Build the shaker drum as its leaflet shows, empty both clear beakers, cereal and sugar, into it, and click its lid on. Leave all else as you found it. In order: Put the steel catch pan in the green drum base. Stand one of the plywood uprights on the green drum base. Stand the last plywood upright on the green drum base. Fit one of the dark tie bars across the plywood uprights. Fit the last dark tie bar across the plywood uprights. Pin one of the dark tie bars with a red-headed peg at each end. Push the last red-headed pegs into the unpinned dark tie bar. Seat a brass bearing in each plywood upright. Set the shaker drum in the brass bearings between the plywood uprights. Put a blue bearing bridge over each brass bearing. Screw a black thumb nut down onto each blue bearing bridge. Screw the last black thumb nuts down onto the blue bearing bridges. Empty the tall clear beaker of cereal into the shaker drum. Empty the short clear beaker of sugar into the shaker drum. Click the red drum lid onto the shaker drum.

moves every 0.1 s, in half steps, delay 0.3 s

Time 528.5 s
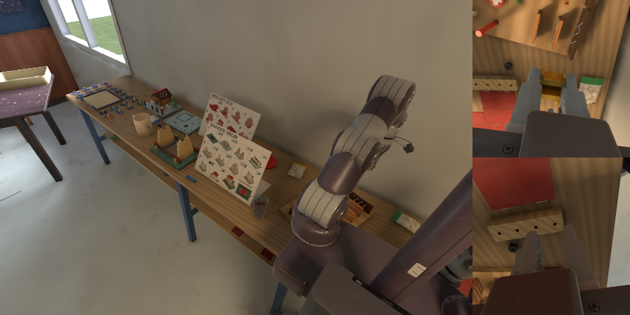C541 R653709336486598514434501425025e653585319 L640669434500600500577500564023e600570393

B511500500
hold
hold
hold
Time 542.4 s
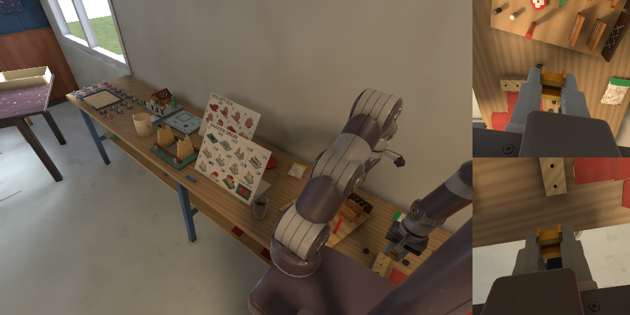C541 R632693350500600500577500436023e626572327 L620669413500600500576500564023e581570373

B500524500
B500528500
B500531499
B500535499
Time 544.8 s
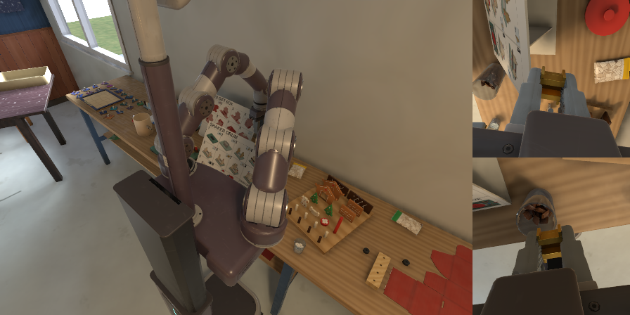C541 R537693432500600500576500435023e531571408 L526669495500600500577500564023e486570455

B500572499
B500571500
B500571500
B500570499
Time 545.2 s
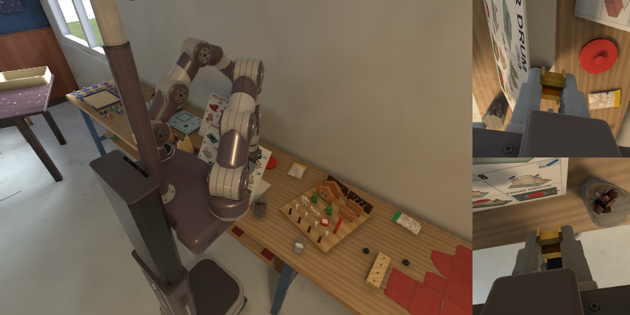C541 R510693455500600500576500435023e501571434 L499669519500600500577500564023e457570481

B500566499
B500566500
B500564500
B500562499
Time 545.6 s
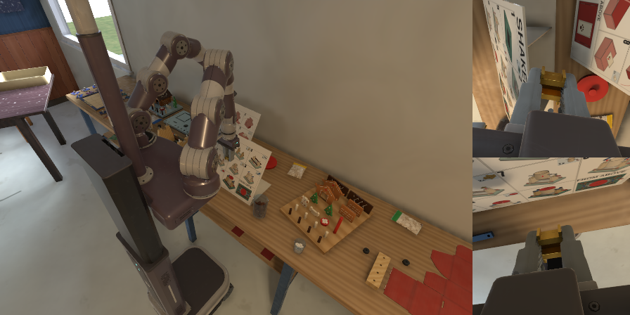C541 R487693476501600500576499435023e478571454 L475669539501600500577499563023e434570501

B500559499
B500557499
B500553500
B500551500
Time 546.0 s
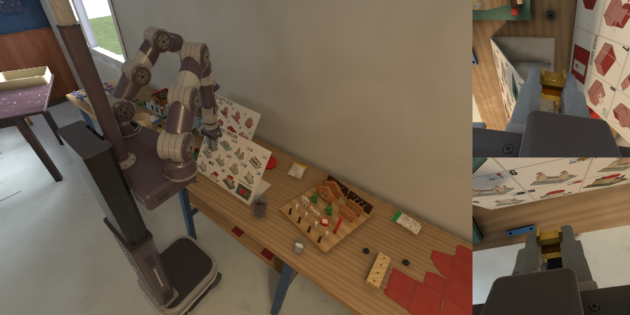C541 R466693494500600500576500434023e457571472 L455669557500600500577500563023e413570519

B500548499
B500543499
B500540500
B500537500
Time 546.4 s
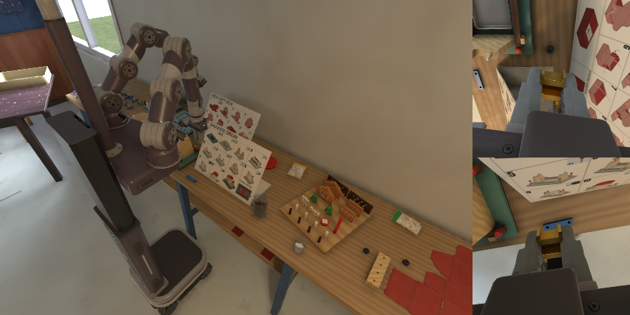C541 R449693509500600500575500434023e441571487 L437669572500600500577499563023e396570534

B500534500
B500529500
B500525499
B500521499
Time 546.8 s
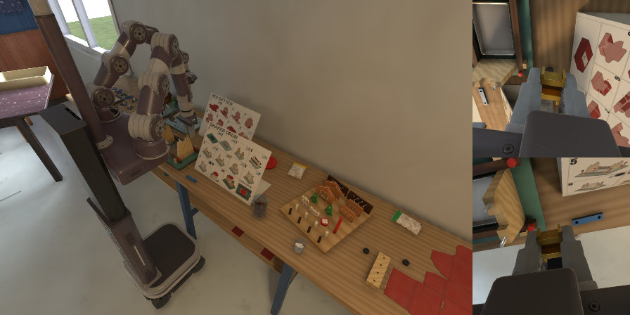C541 R436693520500600500575500434023e428571498 L425669584500600500578500563023e384570544

B500517500
B500513500
B500510500
hold
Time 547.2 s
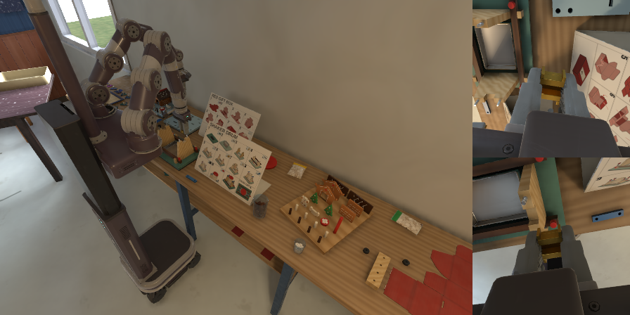C541 R428693527501600500575499434023e422571503 L417669590501600500578499563023e378570550

hold
hold
hold
hold
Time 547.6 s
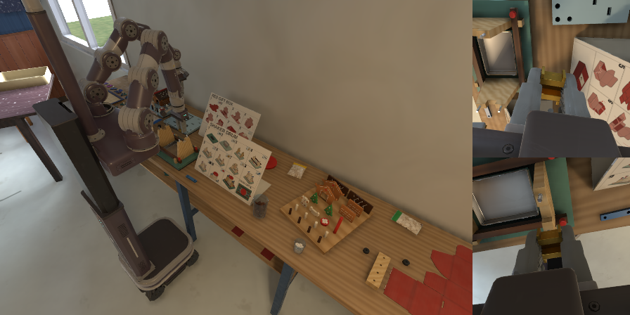C541 R425693530501600500575499434023e419571506 L414669593501600500578499563023e375570552

hold
hold
R497504500497500503500 L489510488499514501500
R499512501491500508500 L480522475496530501500
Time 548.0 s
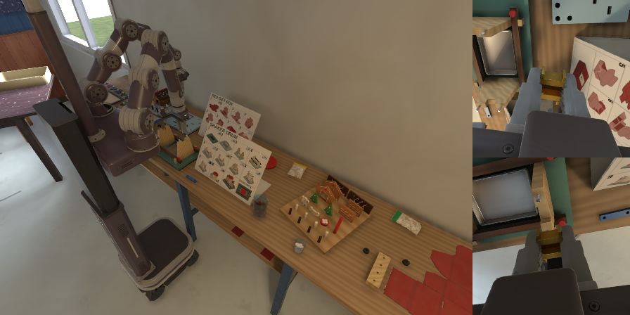C541 R426693529500600500575500434023e419571506 L415669593500600500578500563023e375570552

R497522505487500512500 L468536461493548501500
R494530508485498516500 L459550451490562504500
R491538505485498516500 L452556446490570504500
R493540501489500512500 L451556445489572502500
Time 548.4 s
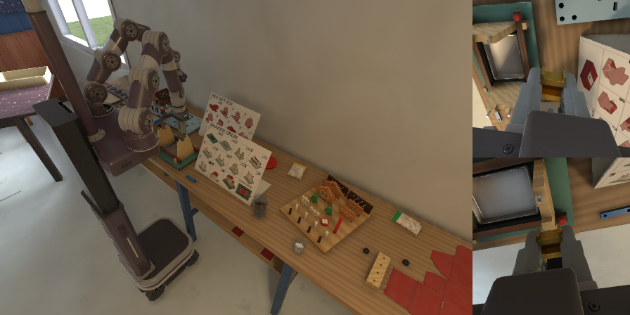C541 R425695530497600495575499434023e421575509 L412672589500600498586501550023e375570552

R495534497494500505500 L451556442487572501500
R496524496 L451556442487574501500
R496510496 L451554445486572499500
L452556446486570499500
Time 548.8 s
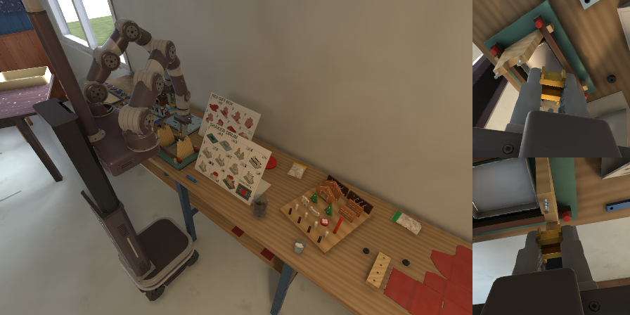C541 R424704531487598485576500435023e424585515 L402685578495599491600505499023e376573554

R500498497 L459556454487558501500
L470550463490542501500
L482538476494524500500
L489528488
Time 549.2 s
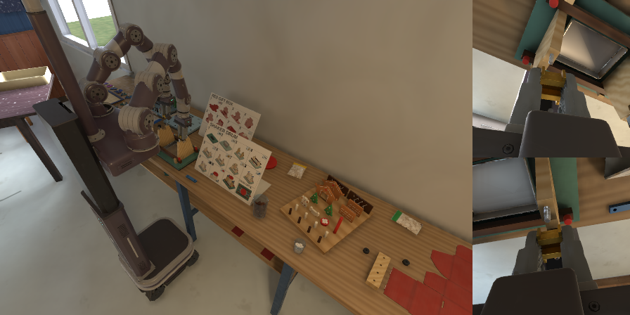C541 R423706531487598484576500435023e424586516 L391698566489598486585502447023e379579556

L495514494
L497502497501500499500
hold
hold
